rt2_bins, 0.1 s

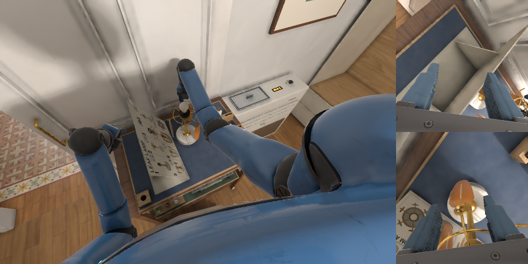R 675 -222 1100, 2 0 -100, -59 -81 -1, 60. L 524 136 1199, 54 -10 -84, 55 -71 44, 64. Base. Camera 95 -28 1757, 50 -22 -84, -40 -92 0

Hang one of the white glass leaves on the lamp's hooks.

0 129 123 134 130 123 96 92 128 128 128 128 128 128 81 128 128 128
